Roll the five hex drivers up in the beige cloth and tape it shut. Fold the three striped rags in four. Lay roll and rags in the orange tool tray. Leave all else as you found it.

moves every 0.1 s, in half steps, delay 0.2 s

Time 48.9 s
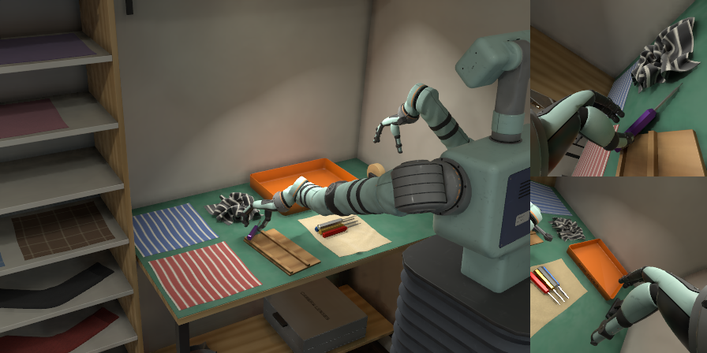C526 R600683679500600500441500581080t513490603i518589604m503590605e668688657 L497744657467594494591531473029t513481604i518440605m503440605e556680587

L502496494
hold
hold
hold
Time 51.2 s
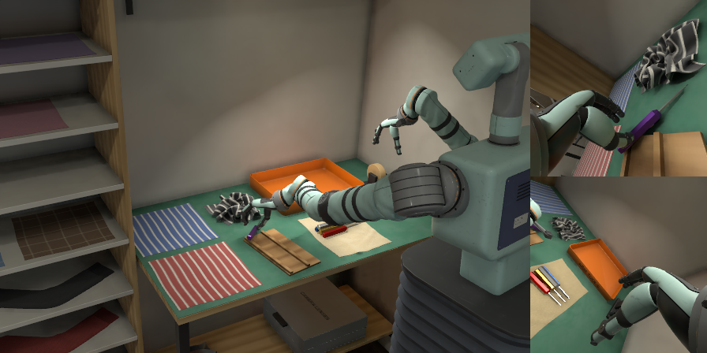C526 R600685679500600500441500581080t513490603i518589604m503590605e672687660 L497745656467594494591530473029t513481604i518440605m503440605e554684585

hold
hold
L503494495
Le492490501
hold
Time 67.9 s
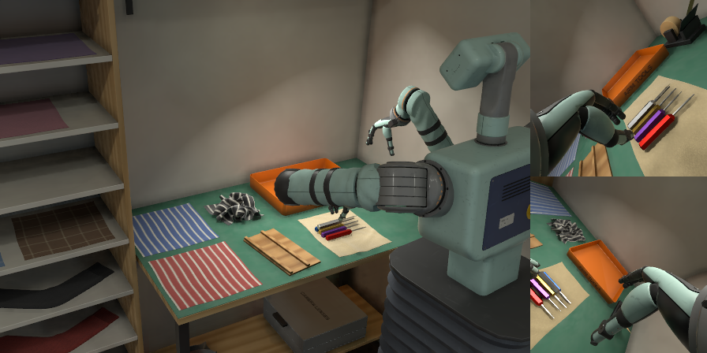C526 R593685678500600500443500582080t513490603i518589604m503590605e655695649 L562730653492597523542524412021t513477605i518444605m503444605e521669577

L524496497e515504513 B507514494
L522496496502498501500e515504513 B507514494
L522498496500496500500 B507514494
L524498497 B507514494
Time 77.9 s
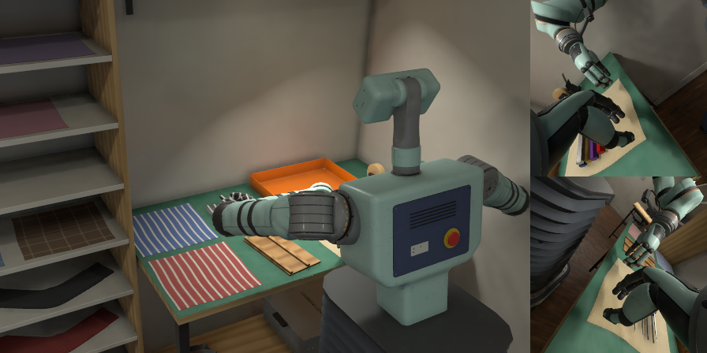C526 R599743652500600499406500466026t513520604i518559605m503559605e686708633 L566744635501600499421500439026t513480605i518441605m503441605e483697586

Re497504500
R498500499499500502500
hold
hold
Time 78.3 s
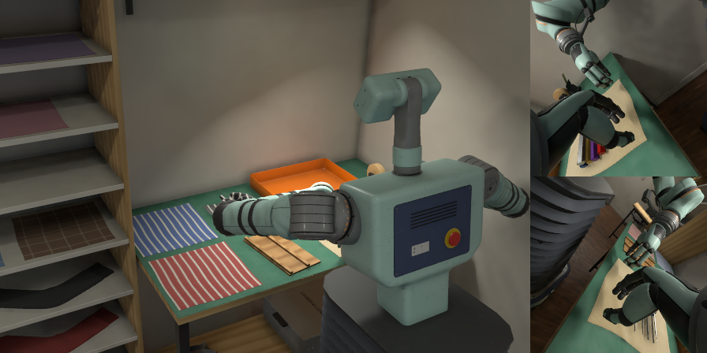C526 R599743652500600499406499466026t513520604i518559605m503559605e686707634 L566744635501600499421500439026t513480605i518441605m503441605e483697586

hold
hold
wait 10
Re495510497
Re486530485
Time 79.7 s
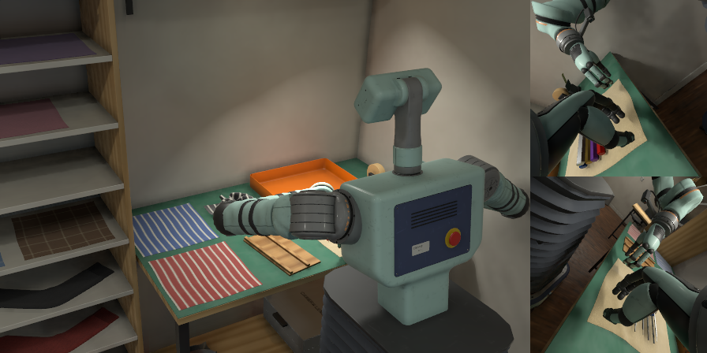C526 R599744652499600498406499466026t513520604i518559605m503559605e686707634 L567744635501600499421500439026t513480605i518441605m503441605e483697586

Re479546478
Re478542479
hold
hold
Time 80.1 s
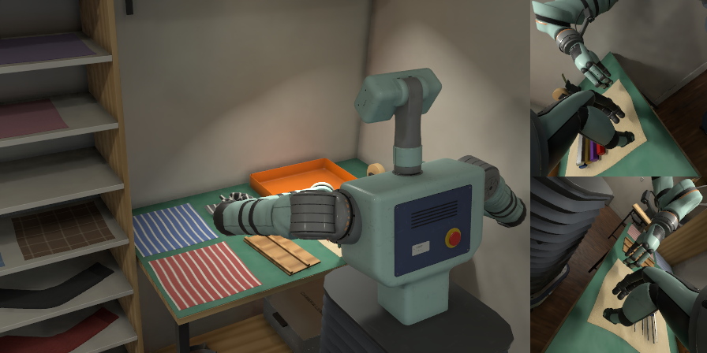C526 R599744652499600498406498466026t513520604i518559605m503559605e683715630 L567744635501600499421500439026t513480605i518441605m503441605e483697586

hold
B501502500
B505511500
B512525500
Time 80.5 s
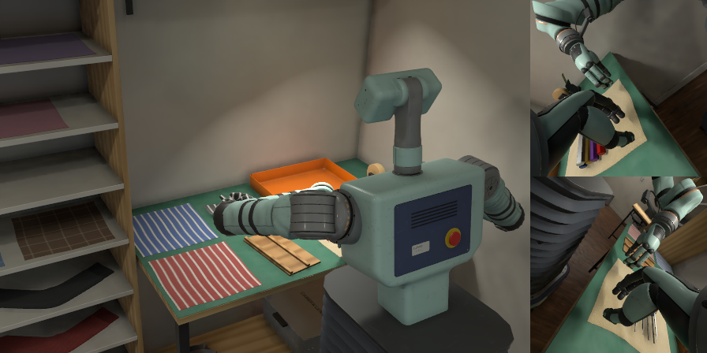C526 R599744652499600498406499466026t513520604i518559605m503559605e682715630 L567744635500600499421500439026t513480605i518441605m503441605e483697586

B518536500
B520540500
B518538500
B513528500
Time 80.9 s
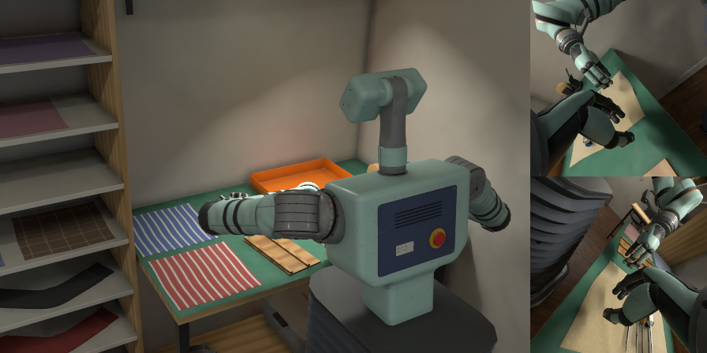C526 R582743651500600499406499466026t513520604i518559605m503559605e666715630 L550744634501600499421500439026t513480605i518441605m503441605e467697585

B506513500
hold
hold
hold
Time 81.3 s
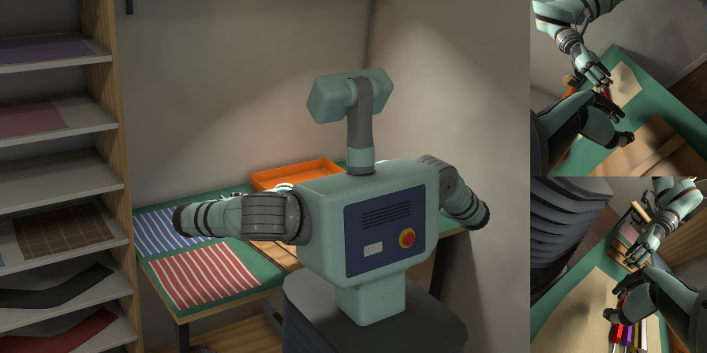C526 R575743650499600499406499466026t513520604i518559605m503559605e659715628 L542744634501600499421500439026t513480605i518441605m503441605e460697585

hold
hold
hold
hold
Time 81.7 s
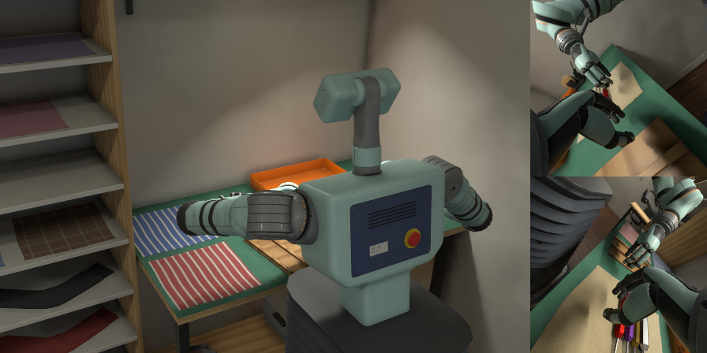C526 R575744651500600498406499466026t513520604i518559605m503559605e659715628 L542744634501600499421500439026t513480605i518441605m503441605e459697585

hold
hold
R506498499 L506498499
R516498499 L516498499
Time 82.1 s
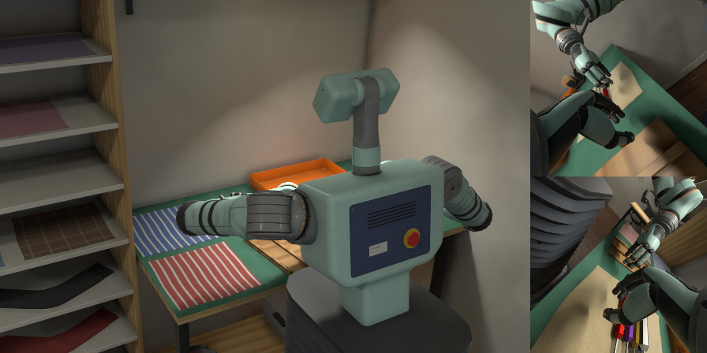C526 R575744651499600498406499466026t513520604i518559605m503559605e659715628 L543744634500600499421500439026t513480605i518441605m503441605e460697585

R529500501 L528500498
R540502502 L539502501
R548504502501500498500 L546502501
R549504503 L548500502
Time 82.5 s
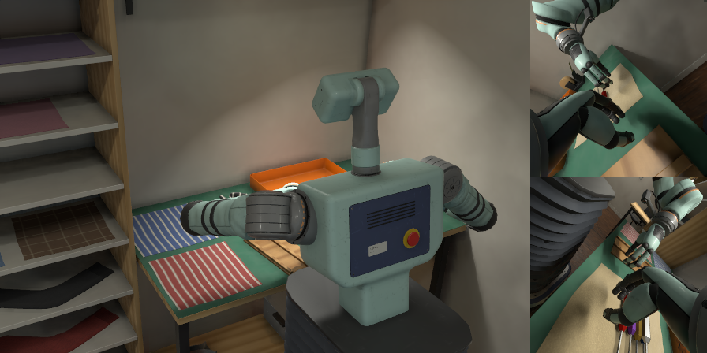C526 R581744651499600498406499466026t513520604i518559605m503559605e663713625 L549745634500600499421500439026t513480605i518441605m503441605e464699588

R549504503501500498500e525492471 L548500502502500501500
R547504504 L546502501
R542504503501500498500 L542502500
R538506502 L536504501
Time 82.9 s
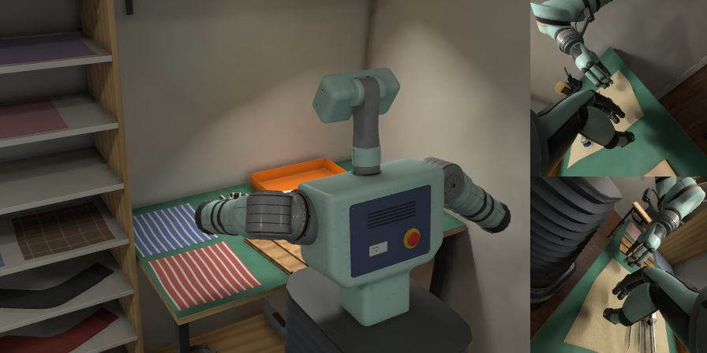C526 R592746652500600499406499466026t513520604i518559605m503559605e669711618 L559746635500600499421499439026t513480605i518441605m503441605e473701593

R527508500 L526508499
R516510499 L517510497
R508510499 L508510499
R506510499 L506510499
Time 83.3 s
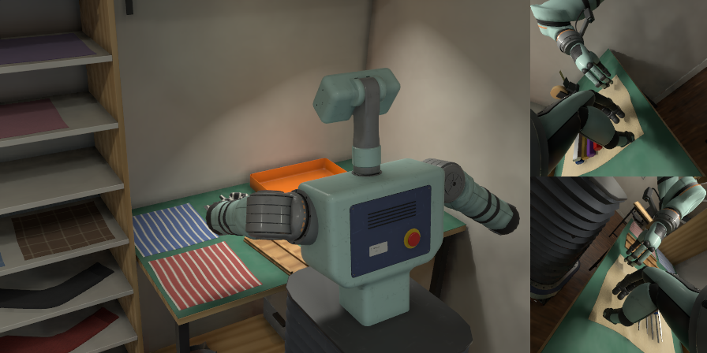C526 R599748653500600499406500466026t513520604i518559605m503559605e672710615 L566748636500600499421499439026t513480605i518441605m503441605e478703595

R504506498 L504506498
R502502497 L502502497
R501500498
L500498497
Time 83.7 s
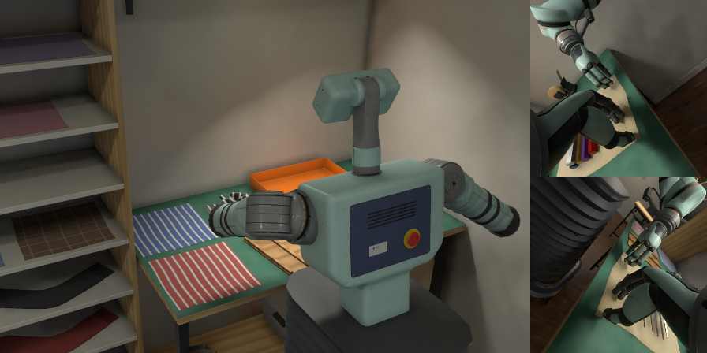C526 R600750653500600499406500466026t513520604i518559605m503559605e672710613 L567750636500600500421500439026t513480605i518441605m503441605e480704595

hold
hold
R501498496 L500500497
R500500493 L502502497
R500504493 L502504497
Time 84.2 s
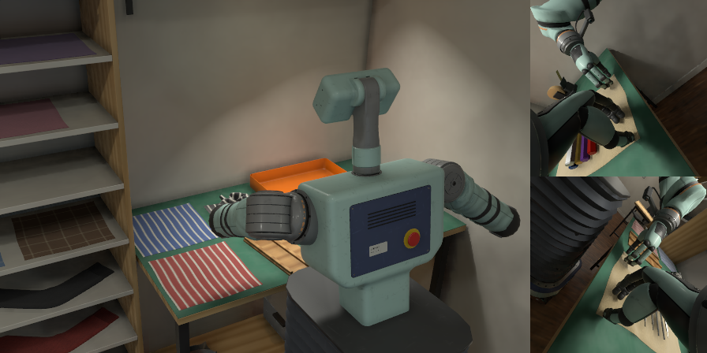C526 R600751653500600499406500466026t513520604i518559605m503559605e672710613 L567751636500600500421500439026t513480605i518441605m503441605e480704594

R500504493 L502502497
R500504493 L501500496
hold
R501504496
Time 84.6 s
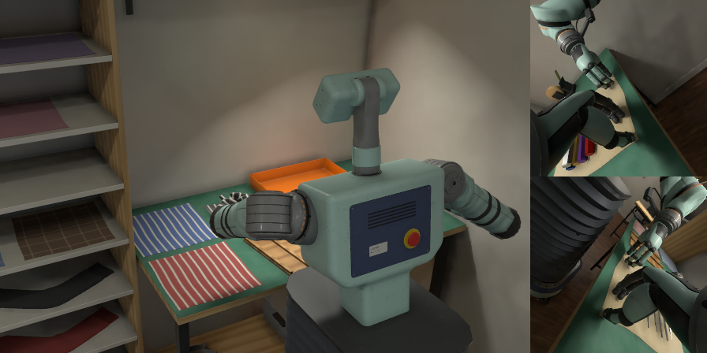C526 R600752652500600500406500466026t512520604i517558605m503559605e672711612 L567752635500600500421500439027t512480605i518441605m503441605e480705594

L501500498
R501502496
R500502497500500500500 Lt501499499
hold
Rt502501500 Lm501500500
Ri501501501
Rt502502501
Lt501496500i500502500m500501500
Lt501492499i500505499m500503500
Rt502502500 Lt501490498i500506498m500503499
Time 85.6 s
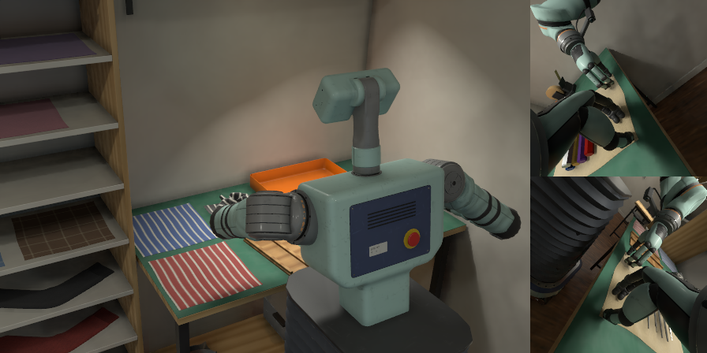C526 R600752652500600500406500466026t512519605i518558606m504559605e672711612 L567752635500600500421500438025t513480604i518442605m504442605e480705594

R501502496t501508500i500494500m500495500 Lt501485496i500510497m500506498
R498502496 L501500498t502480492i500513496m500509497
R496502495t501506499i500492499m500495500 L503498500t502483494i499512497m500508498
R495502494t501503499i500491499m500495500 L504498501m500506499
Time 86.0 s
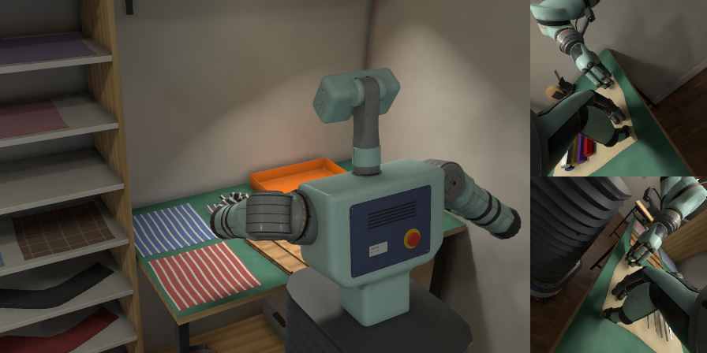C526 R600752652500600500406500466023t512520606i518556606m504555605e672711612 L568752635500600500421500438001t514464600i518452602m504447603e481705594

R493502495m500495500 L504498501t501491496i499509497m500505499
R501496498500500500500i500494500m500495500 L497496498t499510505i501497502m500499503
R503496500i500494500m500495500 Lt499508505i501498502m500499503
Ri500494500m500495500 Lt500505504i501499502m500500502
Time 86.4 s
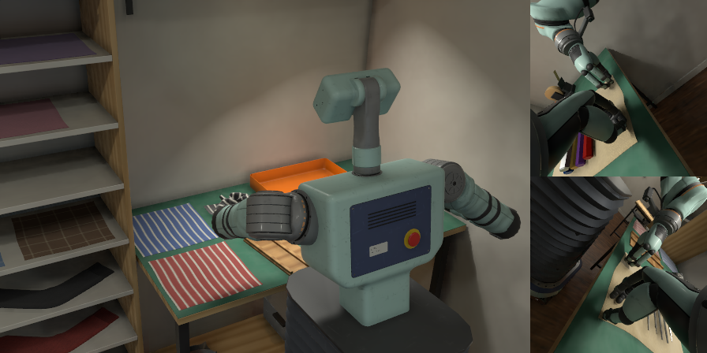C526 R599751652501600500406501466015t512521605i518548606m504550605e672711612 L568752636500600500421500439000t513461600i517453603m504453603e481705594

Ri500493499m500494500 Lt500499502i500501501m500503501
Ri500494498m500494500 Lt500497501i500503501m500504501
R500498497m500494500 Lt500507500i500496500m500496500
Rt500503499i500499499m500498499 L500498497t500515499i500488500m499488499
